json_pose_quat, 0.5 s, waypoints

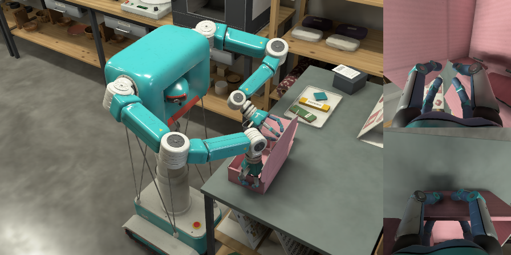R 512 -110 38, 0 0 -100, -76 65 0, 32, tips 0 -19 121, 19 0 120, 0 27 121, -26 0 121. L 497 113 107, 88 4 -48, -30 -72 -62, 32, tips 0 23 123, 22 0 123, 0 -22 123, -23 0 123. Base. Camera 1000 -1045 1206, -48 59 -65, 80 59 -6
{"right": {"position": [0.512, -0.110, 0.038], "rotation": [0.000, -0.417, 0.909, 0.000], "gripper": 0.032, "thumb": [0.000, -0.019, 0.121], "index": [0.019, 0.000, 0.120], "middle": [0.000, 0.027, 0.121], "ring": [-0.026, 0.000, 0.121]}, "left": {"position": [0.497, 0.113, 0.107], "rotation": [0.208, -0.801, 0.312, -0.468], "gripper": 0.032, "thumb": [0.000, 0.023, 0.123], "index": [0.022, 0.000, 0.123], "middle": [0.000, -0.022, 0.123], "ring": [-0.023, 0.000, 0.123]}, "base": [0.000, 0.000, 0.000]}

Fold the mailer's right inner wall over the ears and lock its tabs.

{"right": {"position": [0.513, -0.114, 0.025], "rotation": [-0.007, -0.415, 0.910, -0.006], "gripper": 0.017, "thumb": [0.000, -0.015, 0.120], "index": [0.010, 0.000, 0.117], "middle": [0.000, 0.018, 0.119], "ring": [-0.019, 0.000, 0.119]}, "left": {"position": [0.500, 0.112, 0.104], "index": [0.023, 0.000, 0.123]}}
